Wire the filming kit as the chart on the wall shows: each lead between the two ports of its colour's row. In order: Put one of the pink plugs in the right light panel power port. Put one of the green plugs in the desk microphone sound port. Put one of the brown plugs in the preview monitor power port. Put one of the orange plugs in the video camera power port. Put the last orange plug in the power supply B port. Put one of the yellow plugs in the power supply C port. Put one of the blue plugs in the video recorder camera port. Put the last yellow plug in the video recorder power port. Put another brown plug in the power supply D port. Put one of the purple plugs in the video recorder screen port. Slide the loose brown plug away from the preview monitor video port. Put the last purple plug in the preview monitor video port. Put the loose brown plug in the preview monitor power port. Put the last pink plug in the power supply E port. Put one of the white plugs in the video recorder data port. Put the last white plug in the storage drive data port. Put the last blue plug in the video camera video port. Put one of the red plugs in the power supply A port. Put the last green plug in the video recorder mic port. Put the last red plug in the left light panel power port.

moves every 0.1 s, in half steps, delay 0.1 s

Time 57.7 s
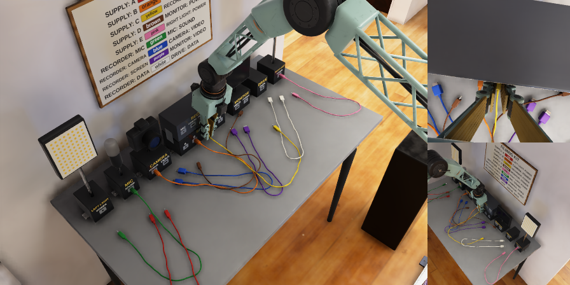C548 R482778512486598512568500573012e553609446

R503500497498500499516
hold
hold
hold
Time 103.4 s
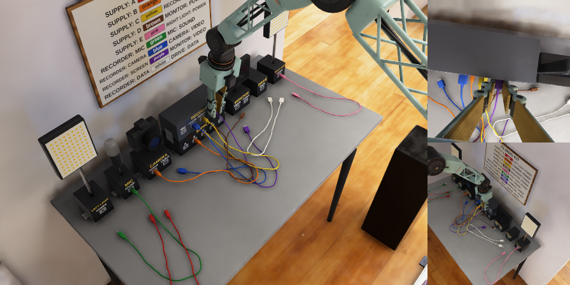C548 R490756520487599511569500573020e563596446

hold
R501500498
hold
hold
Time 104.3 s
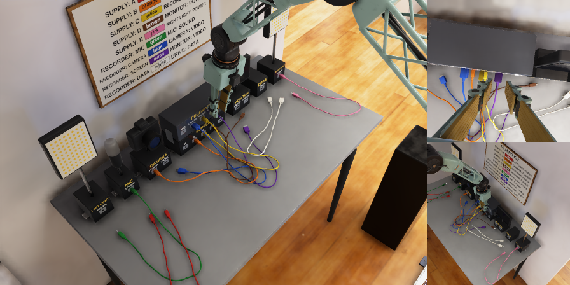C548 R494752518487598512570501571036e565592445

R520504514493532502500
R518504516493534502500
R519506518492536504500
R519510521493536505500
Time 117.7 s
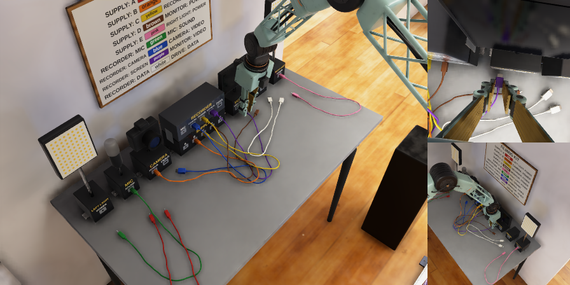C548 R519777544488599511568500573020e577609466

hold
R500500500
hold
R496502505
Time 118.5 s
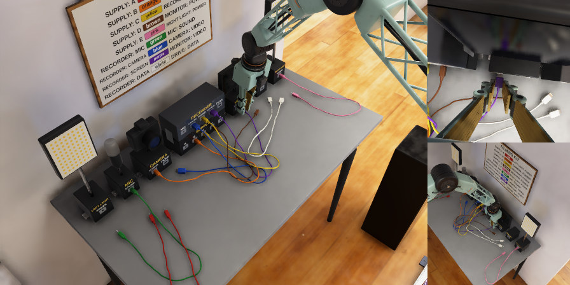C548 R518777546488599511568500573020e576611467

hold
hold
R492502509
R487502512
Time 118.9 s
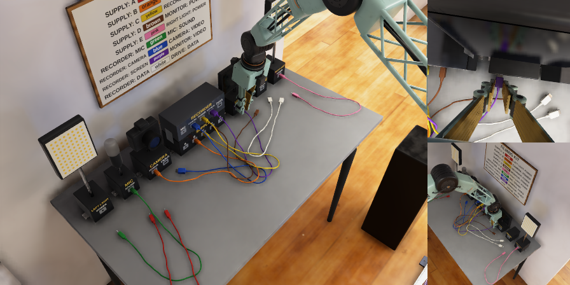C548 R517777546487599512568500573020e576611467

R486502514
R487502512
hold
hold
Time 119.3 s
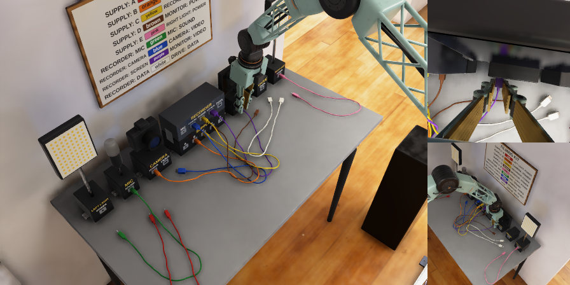C548 R516777547489599510568500573020e575614467

R495502506
R499502502
R500502500
R501502498
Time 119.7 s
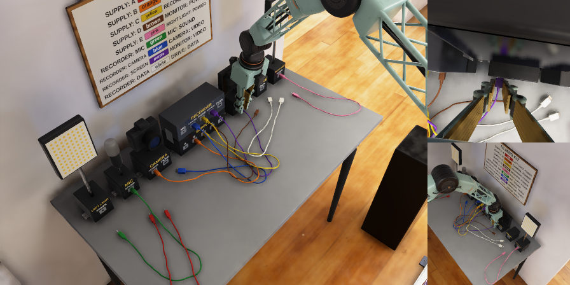C548 R516777547487598512568500573020e576612467

hold
hold
R501502498500500500516
hold
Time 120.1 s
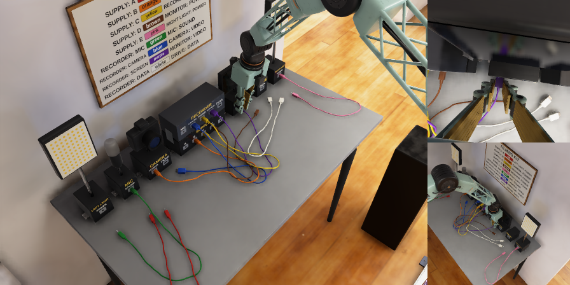C548 R516777547487598512568500573020e576612467

hold
hold
hold
R500500500
hold
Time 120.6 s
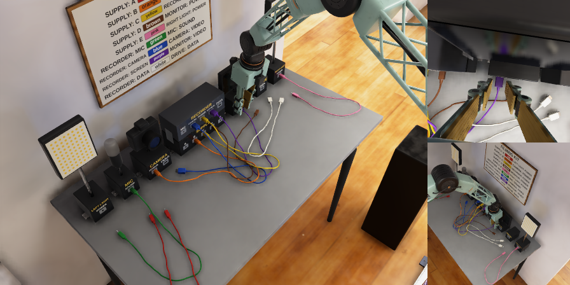C548 R516777547488599512568500573036e576612467

hold
R512482495500500500486
R522468493500504500500
R519470493499516502500
R510492498499528502500
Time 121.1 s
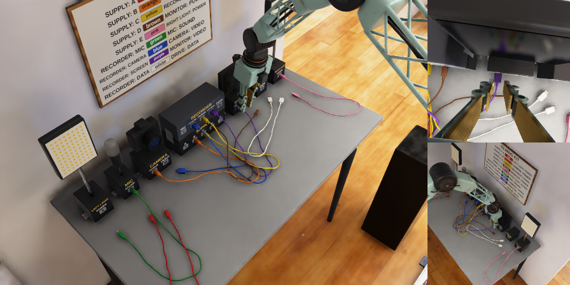C548 R519772546487598513571500571022e577608466

R507500501498536499500
R507496501500536497500
R507496501501536498500
R510500501500536500500
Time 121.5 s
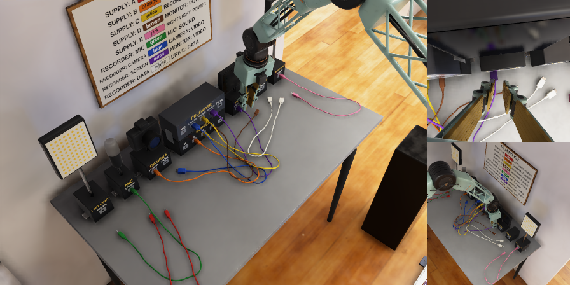C548 R521772546491598515587501550022e577606465

R510498501500536500500
R510498501500536497500
R510500501500536497500
R512500502501536498500
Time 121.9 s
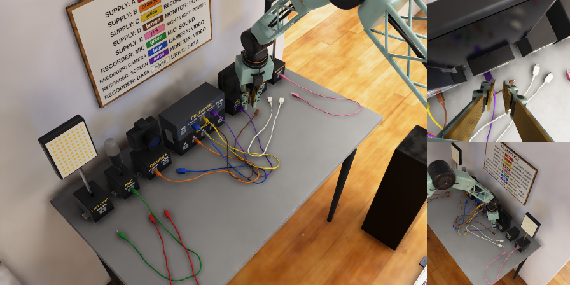C548 R523771546495599517597501524022e577605464

R512500502501536498500
R508498499500536500500
R507500501500534500500
R509502502500534497500
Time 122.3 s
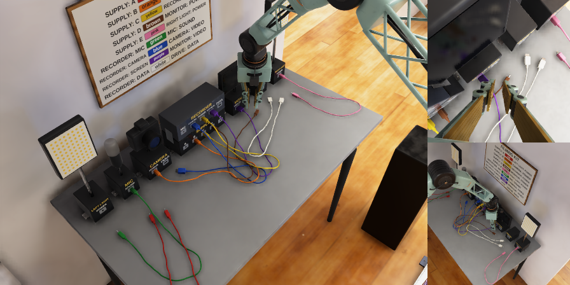C548 R526771546500598517600501496022e576605463

R509502502500536497500
R507502501501536498500
R507502501500534500500
R507504501500530500500
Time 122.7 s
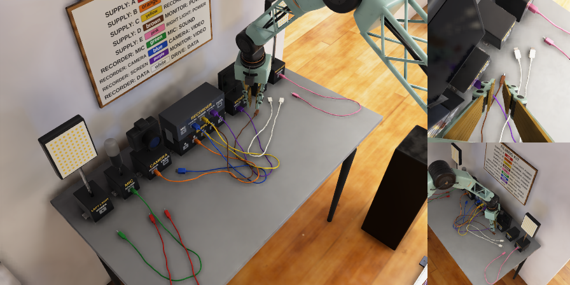C548 R528772547505599516594500465022e574608463

R510510501500520500500
R511516499501510498500
R507514501
hold
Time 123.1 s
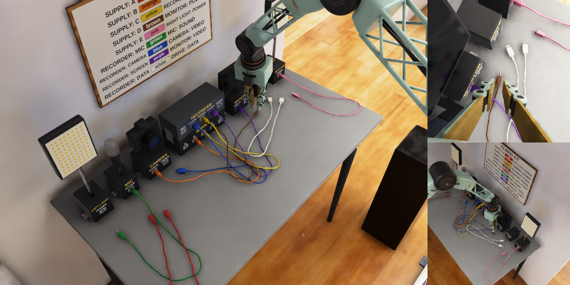C548 R530774547508598516590500456022e574609464

R500498500500500500500
hold
R502502501
R505518504
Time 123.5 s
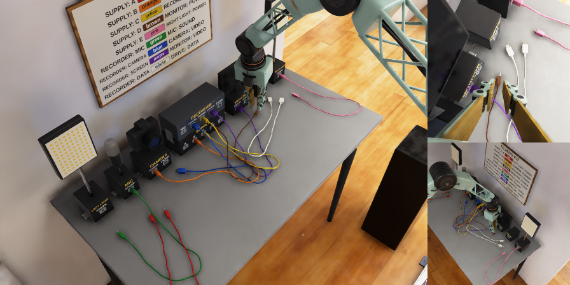C548 R530774547508598516590500456022e574610464

R509532505
R507536504
R504530501
R502526501
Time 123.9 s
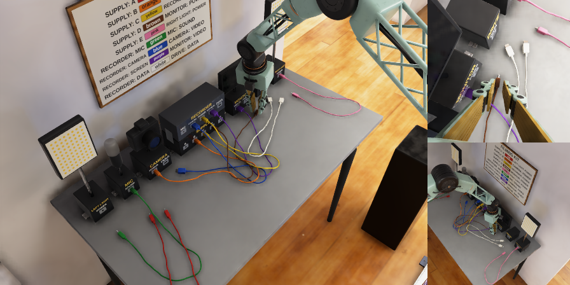C548 R531781548508598516590500456022e573614467

R502522501
R500510500
hold
hold
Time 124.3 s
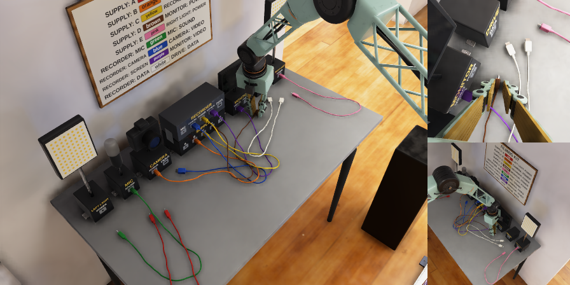C548 R531784548508598516590500456022e573616467

R500500500500500500478
hold
hold
hold
hold
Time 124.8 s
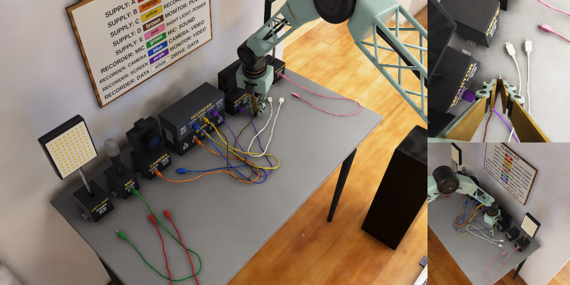C548 R531784548508598516590500456012e573616467

hold
hold
hold
R500478503
R500460503500496500500
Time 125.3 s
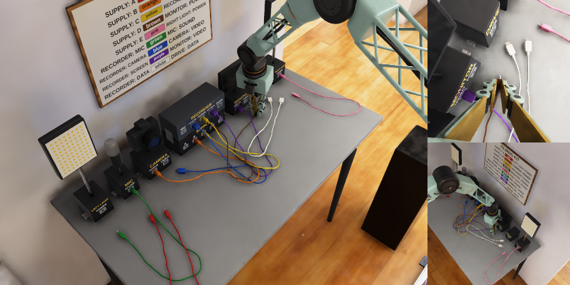C548 R531784548508598516590500456012e573616467

R500464503500484500500
R499488504500472500500
R499500504498466499500
R500496503500464500500
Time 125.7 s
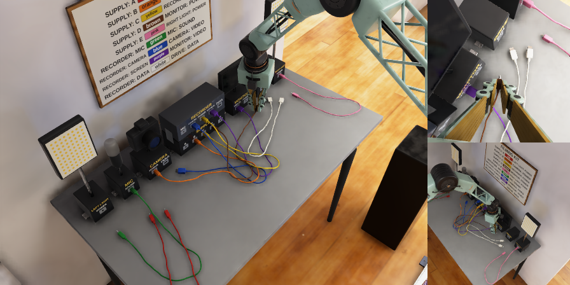C548 R531778549505598517595500470012e575611466

R500496503499464502500
R500498503499464502500
R499498504499464502500
R499498504500464500500
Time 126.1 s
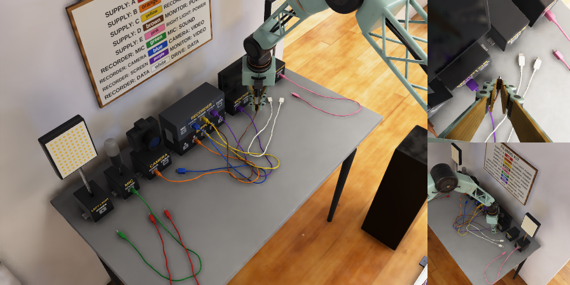C548 R531778549500598517600500498012e577610467

R499498504500464500500
R500500503499464502500
R500500503499464502500
R499500504500464503500
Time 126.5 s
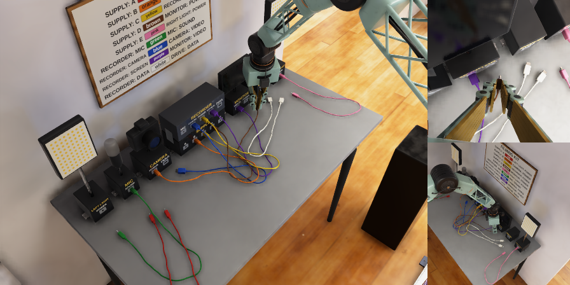C548 R531777550496599517597500526012e579609468

R499500504502464501500
R500500506500464500500
R499500504499464502500
R497500503499464502500
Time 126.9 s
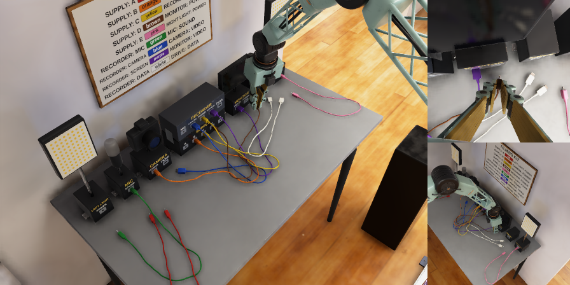C548 R531777551491598515585500552012e582609469

R497500503500466500500
R496500505500470500500
R491500513499480502500
R485498521499490502500
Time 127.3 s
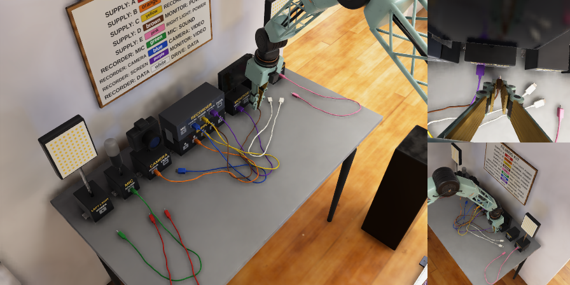C548 R530777552488598512570500571012e583610471

R488500514
R496502505
R500500500
hold
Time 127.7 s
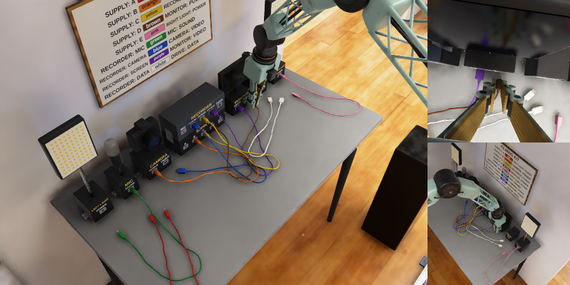C548 R528777555487599511568501573012e583613472

hold
R496500505
R492500509
R491500511
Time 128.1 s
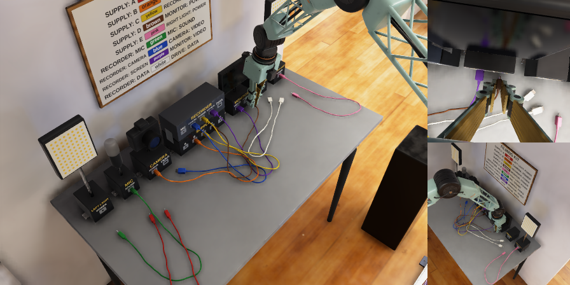C548 R527777555487599511569501573012e583613472

R489500509
R492500506503500500500
hold
hold
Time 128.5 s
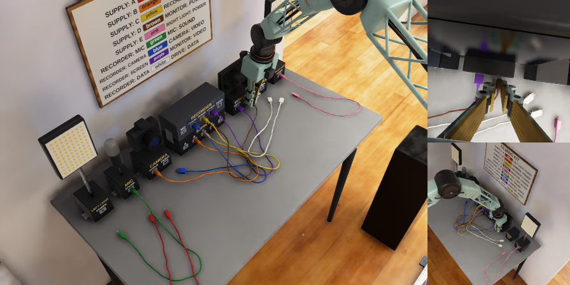C548 R526777556488599511569500573012e582615473

R492500509
R487500512
R486500514
R486500514
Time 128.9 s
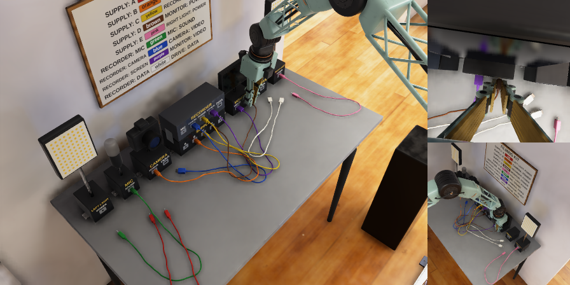C548 R525777557488599511568500573012e582616473

hold
hold
R495500506
R499500502
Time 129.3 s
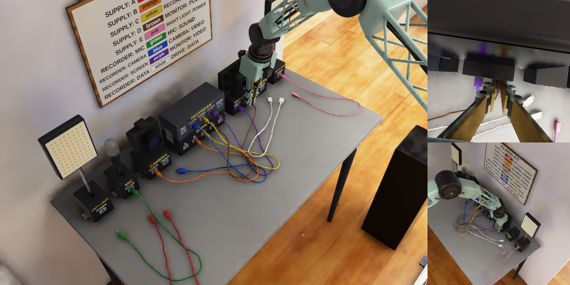C548 R525777558488599511568500573012e581616473

R500500500
R501500498
hold
hold
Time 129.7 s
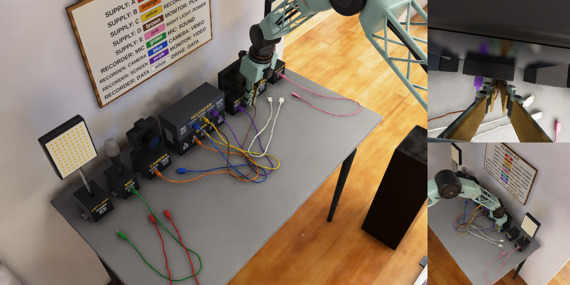C548 R525777558487598512569500573012e582615473

R501500498500500500516
hold
hold
hold
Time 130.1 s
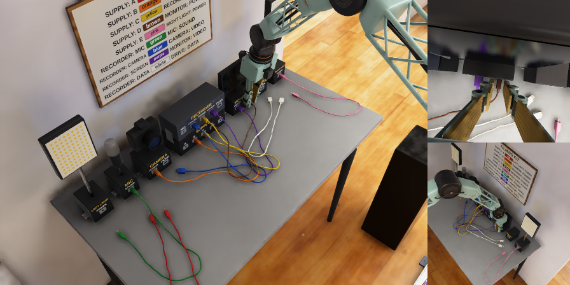C548 R525778557487598512569500573028e582615473

hold
hold
R515482497
R534466497
R566468509499502502500
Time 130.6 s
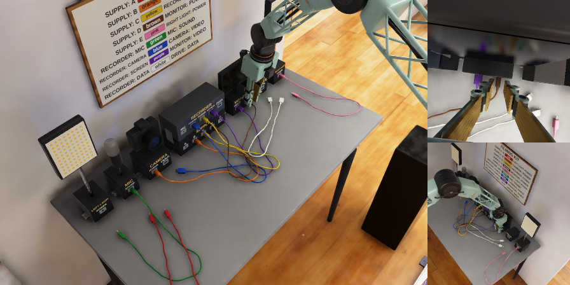C548 R527775557487598513569500573028e583613472

R590492524497506500500
R602506534497506500500
R604504536498506499500
R605504534498506499500
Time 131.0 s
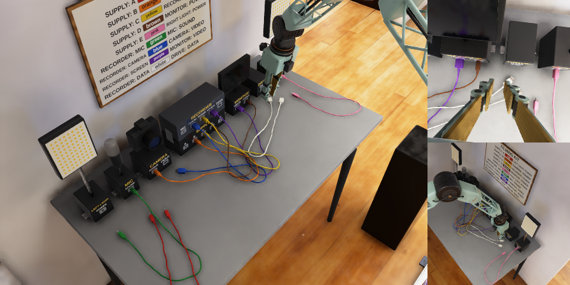C548 R547773563487598513571501570028e594607475

R604504536498506499500
R601504536500506497500
R592506531500506497500
R571504524
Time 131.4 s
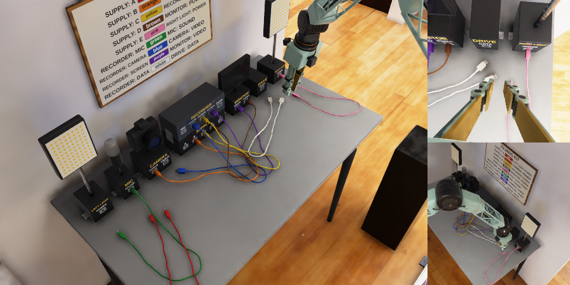C548 R569774570487598513574501567028e608607481

R551502517501502498500
R525502508
hold
hold
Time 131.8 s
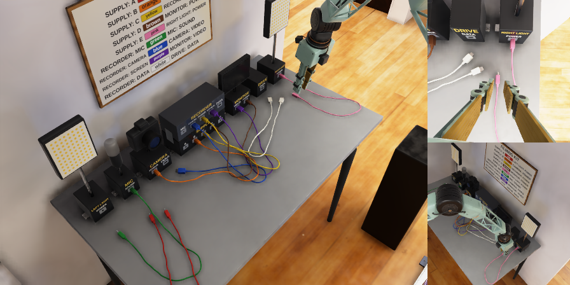C548 R579774573487598513575501566028e615607484

hold
hold
hold
R496520502500496500500
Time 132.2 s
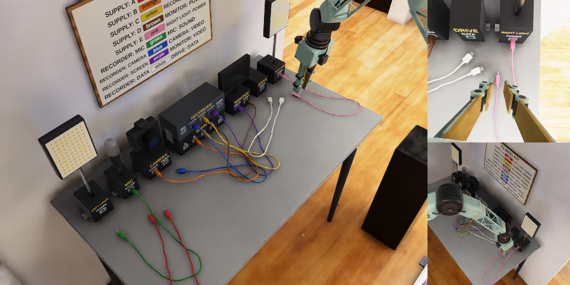C548 R578774573488598513575500566028e615607484

R492542504500490500500
R492550504500488500500
R495540503500488500500
R496520502
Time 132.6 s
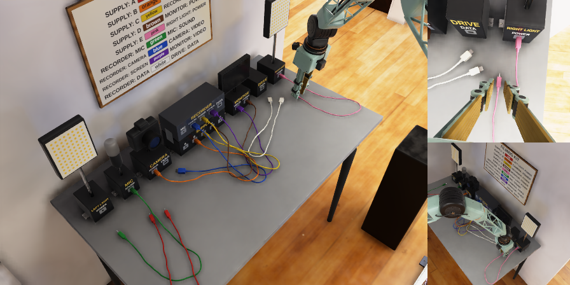C548 R577782574487599512570501571028e613613486

hold
R500498500
R502498501503500500472
hold
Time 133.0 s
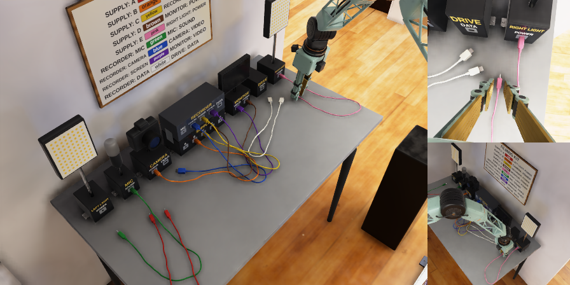C548 R577784574487598512569500572028e613615487

R501500498500500500500
hold
R500500500
hold
